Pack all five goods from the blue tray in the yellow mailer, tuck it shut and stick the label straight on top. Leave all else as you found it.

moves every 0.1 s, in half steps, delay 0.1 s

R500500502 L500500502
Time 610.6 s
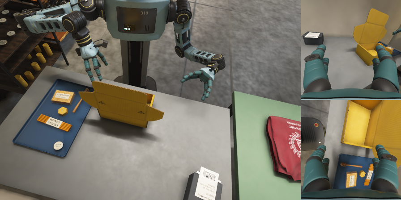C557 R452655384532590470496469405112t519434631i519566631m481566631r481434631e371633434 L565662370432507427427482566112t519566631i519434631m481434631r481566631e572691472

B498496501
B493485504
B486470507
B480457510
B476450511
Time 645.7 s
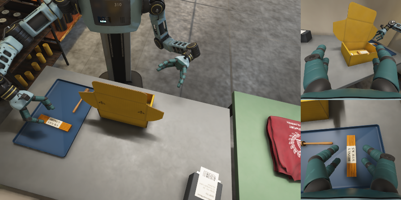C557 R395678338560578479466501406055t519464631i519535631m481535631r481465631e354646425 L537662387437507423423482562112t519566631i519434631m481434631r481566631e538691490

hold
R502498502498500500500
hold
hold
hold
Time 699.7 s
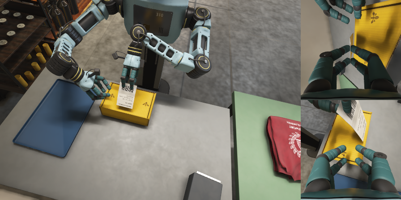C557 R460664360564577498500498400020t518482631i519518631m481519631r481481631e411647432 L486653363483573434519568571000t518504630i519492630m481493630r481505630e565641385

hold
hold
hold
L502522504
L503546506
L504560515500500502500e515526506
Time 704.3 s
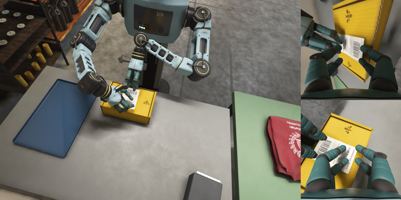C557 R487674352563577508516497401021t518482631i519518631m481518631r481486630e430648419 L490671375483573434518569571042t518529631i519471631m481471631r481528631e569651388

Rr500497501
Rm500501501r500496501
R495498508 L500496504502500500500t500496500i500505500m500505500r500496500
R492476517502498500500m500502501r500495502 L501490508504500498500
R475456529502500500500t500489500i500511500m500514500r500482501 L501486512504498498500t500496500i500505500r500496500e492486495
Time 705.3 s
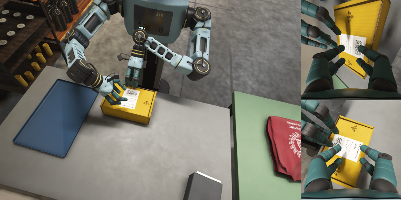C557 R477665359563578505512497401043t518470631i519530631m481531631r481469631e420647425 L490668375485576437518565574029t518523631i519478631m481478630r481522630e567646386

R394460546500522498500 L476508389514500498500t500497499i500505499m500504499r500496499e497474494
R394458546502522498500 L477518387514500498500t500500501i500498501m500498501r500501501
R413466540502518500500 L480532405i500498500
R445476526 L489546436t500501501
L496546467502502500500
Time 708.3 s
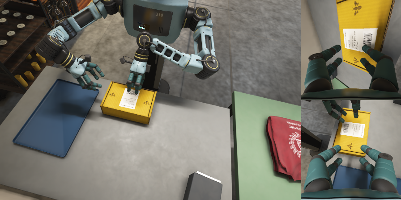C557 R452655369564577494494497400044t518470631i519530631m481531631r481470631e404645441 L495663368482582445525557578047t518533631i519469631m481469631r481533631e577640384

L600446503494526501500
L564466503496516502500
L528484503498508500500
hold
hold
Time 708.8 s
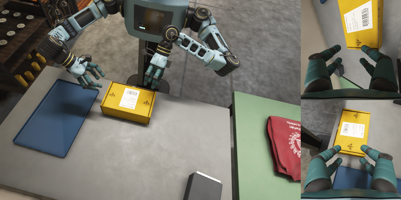C557 R452655369564577494494497400044t518470631i519530631m481531631r481470631e404645441 L512653368472579446536561571046t518531631i519469631m481469631r481531631e598638388

hold
hold
hold
R502498502
L504500502
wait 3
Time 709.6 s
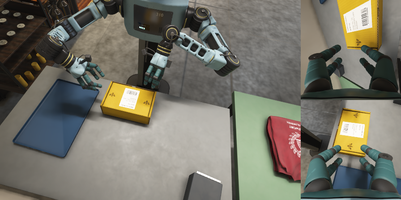C557 R452655369564577494494497400044t518470631i519530631m481531631r481470631e404645441 L513653368472580446537560571046t518531631i519469631m481469631r481531631e598638388

hold
hold
hold
hold
hold
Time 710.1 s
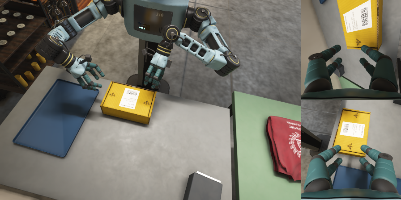C557 R452655369564577494494497400044t518470631i519530631m481531631r481470631e404645441 L513653368472580446537560571046t518531631i519469631m481469631r481531631e598638388

hold
hold
hold
hold
hold
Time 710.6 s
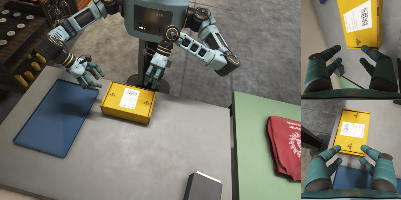C557 R452655369564577494494497400044t518470631i519530631m481531631r481470631e404645441 L513653368472580446537560571046t518531631i519469631m481469631r481531631e598638388

done
